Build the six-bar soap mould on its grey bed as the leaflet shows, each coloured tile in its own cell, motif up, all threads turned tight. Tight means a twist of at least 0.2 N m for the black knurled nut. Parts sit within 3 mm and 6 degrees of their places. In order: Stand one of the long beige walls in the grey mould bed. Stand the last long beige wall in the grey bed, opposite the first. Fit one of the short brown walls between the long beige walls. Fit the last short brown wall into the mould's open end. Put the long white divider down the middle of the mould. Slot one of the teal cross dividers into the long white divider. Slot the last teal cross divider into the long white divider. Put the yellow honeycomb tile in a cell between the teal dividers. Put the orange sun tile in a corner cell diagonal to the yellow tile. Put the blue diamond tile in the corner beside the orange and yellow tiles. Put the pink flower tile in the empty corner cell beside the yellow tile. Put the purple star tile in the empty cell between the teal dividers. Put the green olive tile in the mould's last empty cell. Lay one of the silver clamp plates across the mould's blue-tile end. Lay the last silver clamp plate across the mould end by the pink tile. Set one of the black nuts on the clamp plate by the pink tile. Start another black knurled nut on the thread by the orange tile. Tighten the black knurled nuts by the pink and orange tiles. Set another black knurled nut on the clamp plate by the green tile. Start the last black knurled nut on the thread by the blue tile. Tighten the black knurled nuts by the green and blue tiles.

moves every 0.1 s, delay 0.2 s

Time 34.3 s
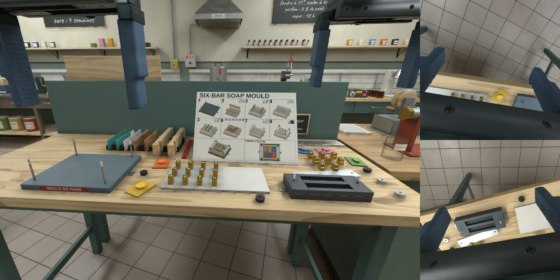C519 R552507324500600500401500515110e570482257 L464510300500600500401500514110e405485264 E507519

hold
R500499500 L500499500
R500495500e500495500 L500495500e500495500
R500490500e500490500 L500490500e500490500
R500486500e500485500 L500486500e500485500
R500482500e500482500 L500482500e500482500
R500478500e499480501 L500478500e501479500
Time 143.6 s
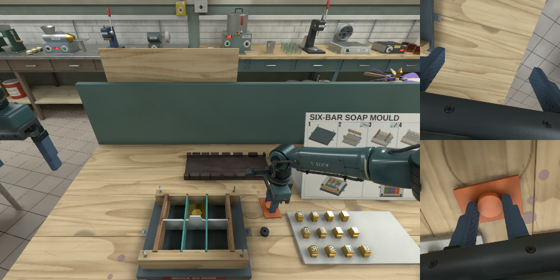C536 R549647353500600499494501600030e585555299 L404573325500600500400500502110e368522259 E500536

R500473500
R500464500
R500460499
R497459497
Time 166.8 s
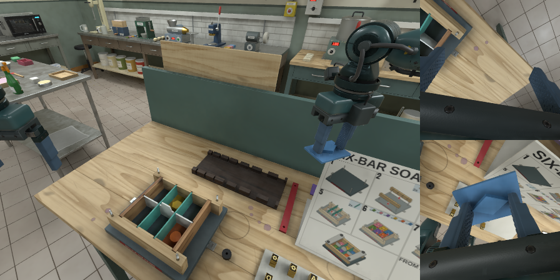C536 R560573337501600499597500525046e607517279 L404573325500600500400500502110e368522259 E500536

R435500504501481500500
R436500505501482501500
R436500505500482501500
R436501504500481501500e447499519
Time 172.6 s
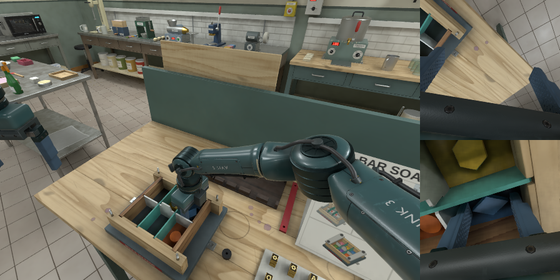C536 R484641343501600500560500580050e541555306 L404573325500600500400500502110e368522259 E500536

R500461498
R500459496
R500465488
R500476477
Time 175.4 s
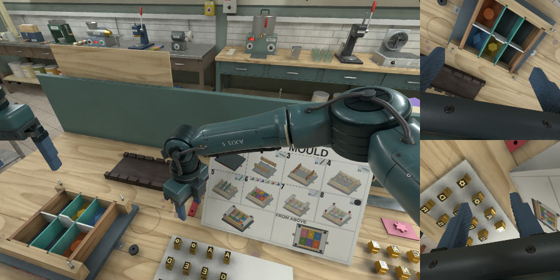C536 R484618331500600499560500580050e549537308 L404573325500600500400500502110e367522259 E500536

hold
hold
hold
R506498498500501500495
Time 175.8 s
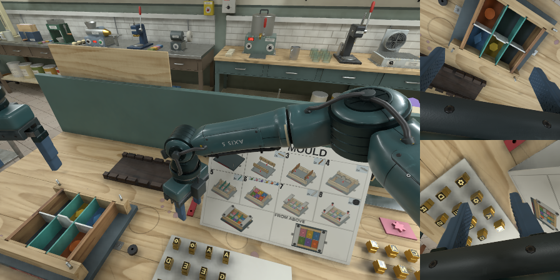C536 R484618331500600499560500580050e550537307 L404573325500600500400500502110e368522259 E500536

R514498496500503500500
R526499493500505500500
R538500490500507500500
R549500488500509500500
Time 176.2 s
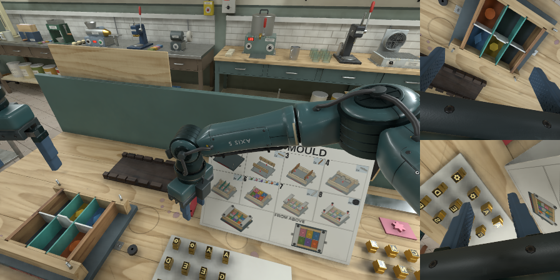C536 R488617329500600500563500578045e553536307 L404573325500600500400500502110e368522259 E500536

R557500486500510500500
R561501484500511500500
R561500483500512500500e555490479
R562500483499512499500
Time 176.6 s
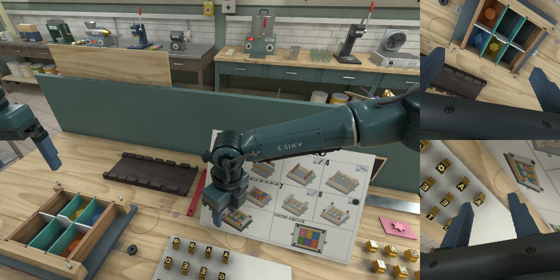C536 R510617323500600500573500569045e572533304 L404573325500600500400500502110e368522259 E500536

R562500484499512499500
R562500484500511500500
R562501483500511500500
R562500483500512500500
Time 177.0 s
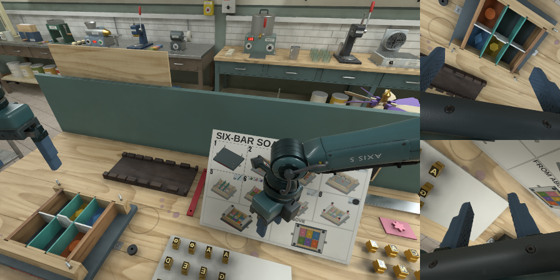C536 R536617316500600500584500555045e596529293 L404573325500600500400500502110e368522259 E500536

R562500483500512499500e546513446
R561500484500511499500e541520441
R562501484499511499500e533521438
R563501484499512500500e526516437
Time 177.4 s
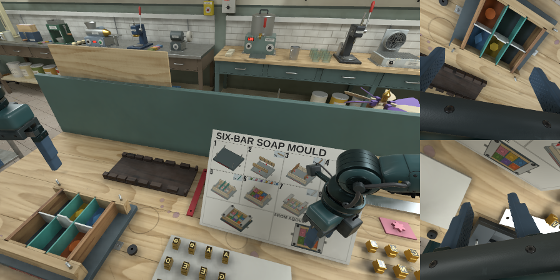C536 R562617308500600500592500539045e618533271 L404573325500600500400500502110e368522259 E500536

R562500483500512500500
R562499484500512499500
R562501484500511499500
R561500486500511500500
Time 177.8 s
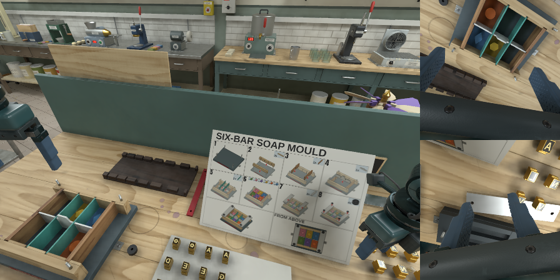C536 R589618300499600500597501523045e629541243 L404573325500600500400500502110e368522259 E500536

R559500490500512500500
R554500500499512499500
R547501513499512499500
R540501530500512499500
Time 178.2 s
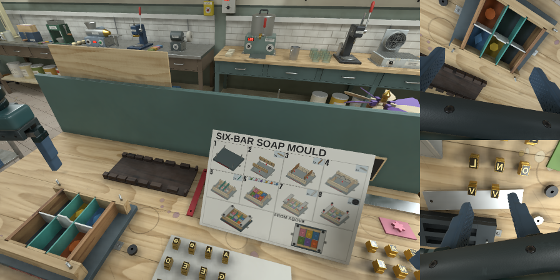C536 R615618294499600500600501506045e630546224 L404573325500600500400500502110e368522259 E500536

R533501543500512500500
R528501553500511500500
R525502557500511499500e490485563
R521505553500511499500
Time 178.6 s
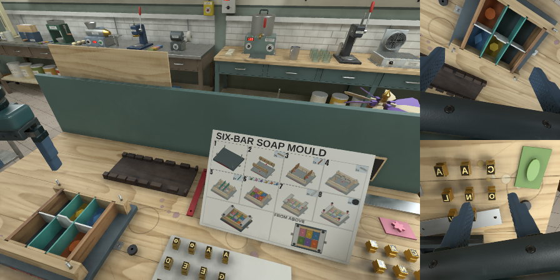C536 R631618308499600499599501488045e630543233 L404573325500600501400500502110e368522259 E500536

R518508545501509499500
R513517532501506499500
R508523522500504499500
R504530512
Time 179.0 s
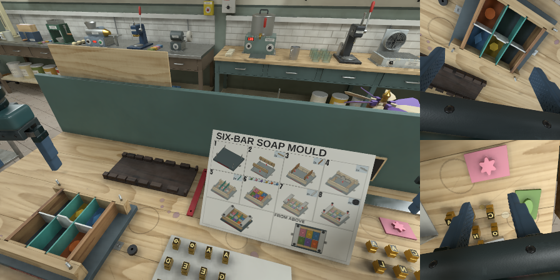C536 R641621328500600499596500474045e625540258 L404573325500600500400500502110e368522259 E500536

R501533505501501500500
R500530501
R499524500
R500517500
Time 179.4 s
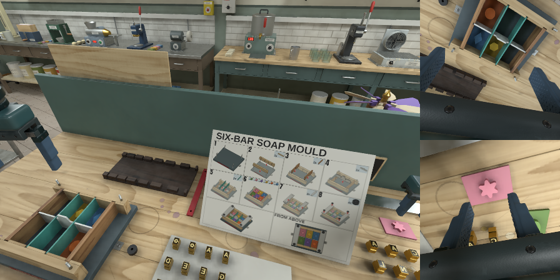C536 R643634332500600499596500471045e620545268 L404573325500600500400500502110e368522259 E500536

R500511500
R500505501
hold
hold
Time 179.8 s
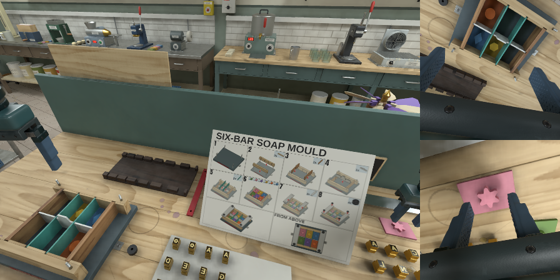C536 R643640332500600500596500471045e618549271 L404573325500600500400500502110e368522259 E500536

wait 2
R499502499
R499505499499499500500
R499508499
R498510500
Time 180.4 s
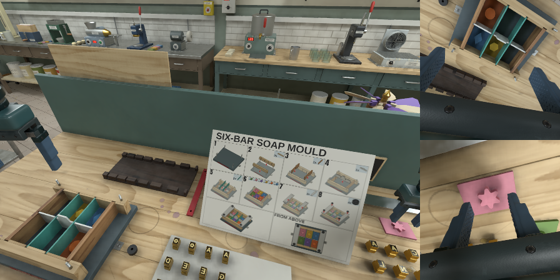C536 R643641332500600500596500471045e618550271 L404573325500600500400500502110e368522259 E500536

R499511499
R499510499
R500508500
R500505500
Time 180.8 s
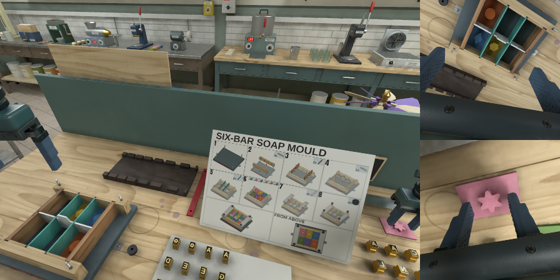C536 R642645331500600499596499472045e617552272 L404573325500600500400500502110e368522259 E500536

R500502501
hold
hold
R500500499500499499460
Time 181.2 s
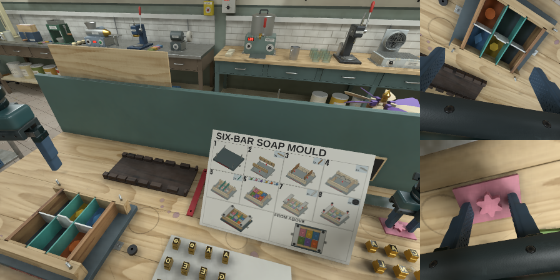C536 R642647332500600499596499472045e616554273 L404573325500600500400500502110e368522259 E500536

R500500499500499499460
R500500500500500500460
hold
hold
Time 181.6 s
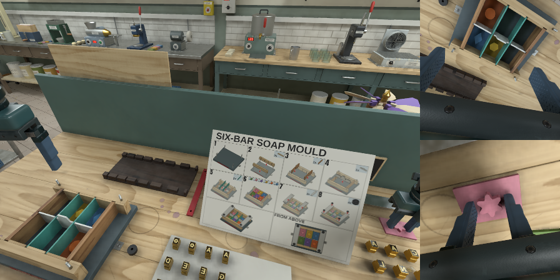C536 R642647331501600499596499473031e616553273 L404573325500600500400500502110e368522259 E500536

R500500500
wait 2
R500493500
R500485500
R500473500
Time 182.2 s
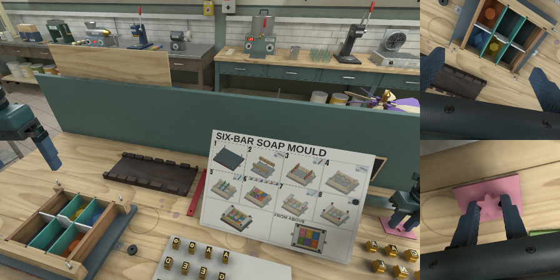C536 R642647332501600499596499472028e616554273 L404573325500600500400500502110e368522259 E500536

R500463499
R500456500
R501454500e508477488
R500454500
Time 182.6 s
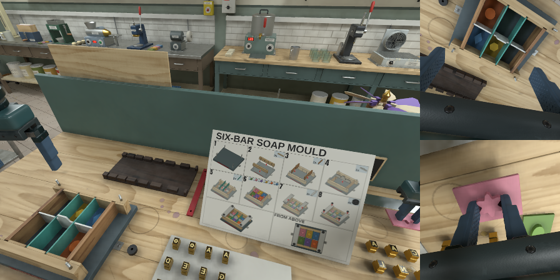C536 R642634332501600499596499472028e619547269 L404573325500600500400500502110e368522259 E500536

R500454499
R500454499
R500454500
R500454500
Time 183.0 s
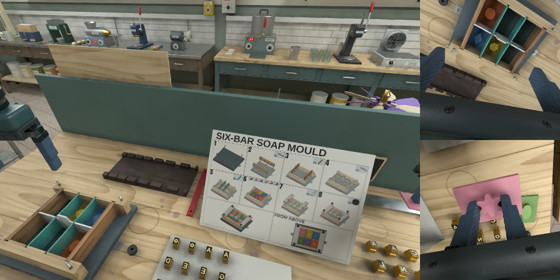C536 R642614332501600499596499472028e622539263 L404573325500600500400500502110e368522259 E500536

R500454500
R500454500
R500455500e498484499
R500456500
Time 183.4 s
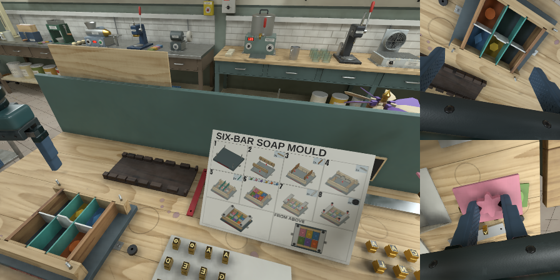C536 R642594332501600499596499472028e623533260 L404573325500600500400500502110e368522259 E500536

R499459500
R500469500
R500481500
R500491500
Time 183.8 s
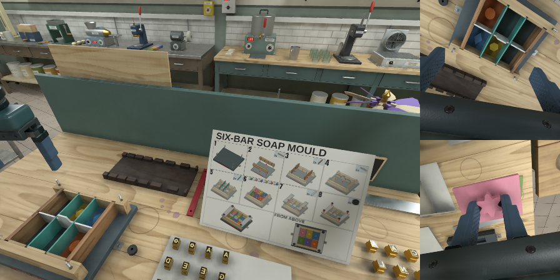C536 R642576332500600499596499472028e623527260 L404573325500600500400500502110e368522259 E500536

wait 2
R500500500
B500501501
B500503509
B499508524
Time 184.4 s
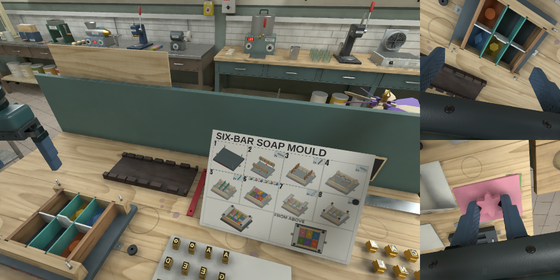C536 R642572332500600499596499472028e622526261 L404573325500600500400500502110e368522259 E500536

B497513541
B496518554
B496520563
B495522567
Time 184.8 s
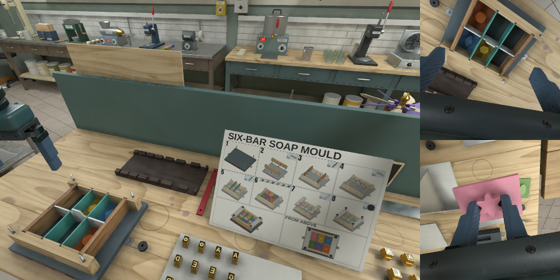C536 R642573332500600499596500472028e621526260 L404573325500600500400500502110e367522259 E500536

B495522567
B495520563
B496516553
B497512540
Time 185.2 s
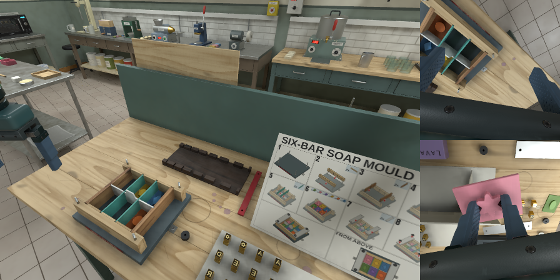C536 R642573332500600499596499472028e622526260 L404573325500600500400500502110e368522259 E500536

B499507523
B501503510
B503503513
B505505528
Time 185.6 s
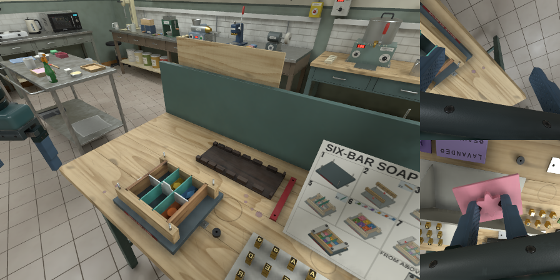C536 R642572332501600499596499472028e622526261 L404573325501600501400501502110e368522259 E500536

B508508545
B511511558
B513513566
B513514569
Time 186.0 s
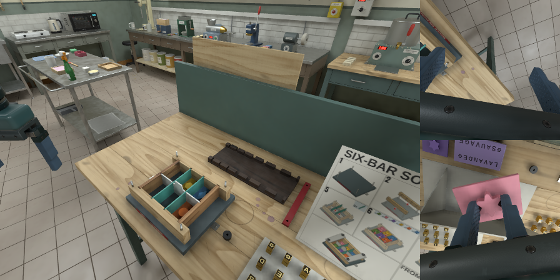C536 R642573332500600499596500472028e622526261 L404573325500600501400500502110e368522259 E500536

B512513567
B511512560
B509509549
B507507535
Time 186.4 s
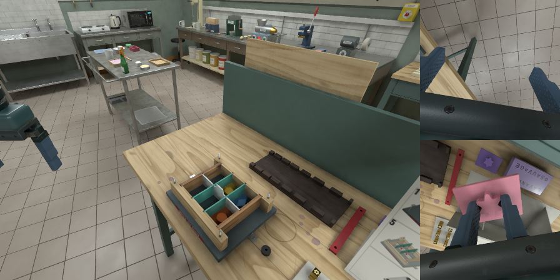C536 R642572332500600499596499472028e622526260 L404573325500600500400500502110e368522259 E500536

B503503518
hold
hold
hold
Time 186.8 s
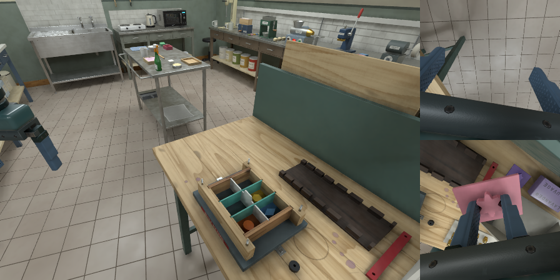C536 R642572332501600498596499472028e622526260 L404573325501600500400501502110e368522258 E500536

hold
hold
hold
hold
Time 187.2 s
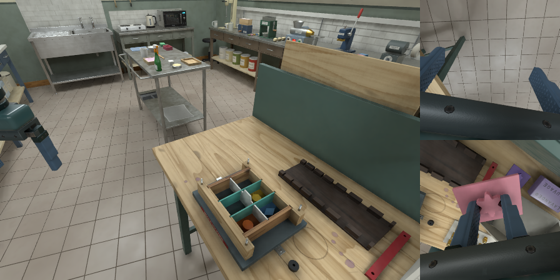C536 R642573332500600499596499472028e622526260 L404573325500600500400500502110e368522259 E500536

R494500502500499500500
R487502504500497500500
R476508508500495500500
R467513511500493500500
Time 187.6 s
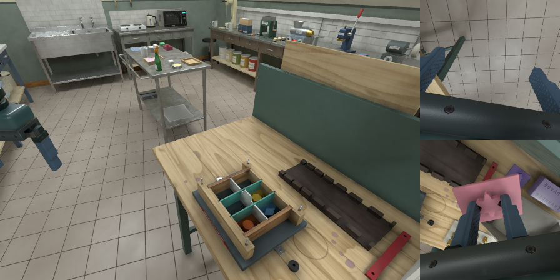C536 R641573332500600499596499472028e622526261 L404573325500600500400500502110e368522259 E500536

R456517514500491500500
R448520516500490501500
R444522518500489501500
R444522518500489500500e487498521
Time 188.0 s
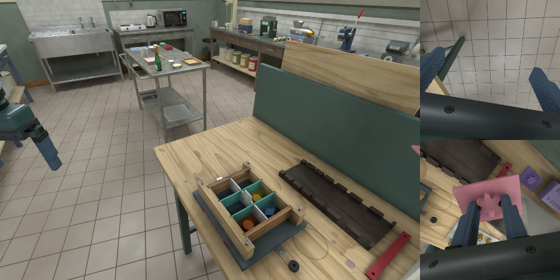C536 R628578337501600499598499482028e621526263 L404573325500600500400500502110e368522259 E500536

R443522518500489500500e484497524
R443521518501489501500
R444522519501489501500
R444522518500488500500
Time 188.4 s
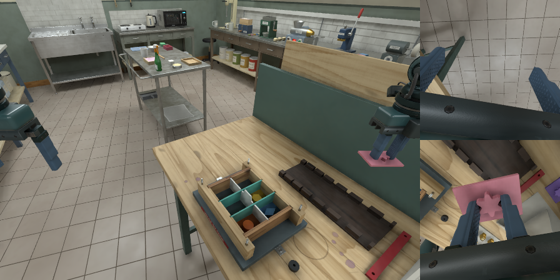C536 R603587345501600498600499499028e616526272 L404573325500600500400500502110e368522259 E500536

R444522518500488500500
R443521518500489501500
R444522518500489501500
R444522518501489500500e461508529
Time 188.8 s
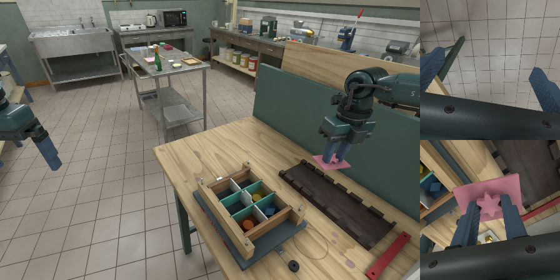C536 R579597353501600499599499516028e605528285 L404573325500600500400500502110e368522259 E500536

R444522518501489500500
R444521518501489500500
R446522518500489501500
R451524516500490500500
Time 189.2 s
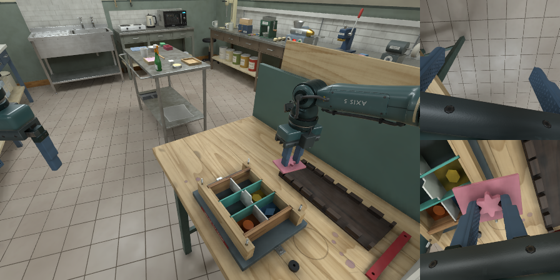C536 R555606362501600499595500532028e589533298 L404573325500600500400500502110e368522259 E500536

R461526513501492500500
R471526509501494500500
R484524506501496500500
R492522503
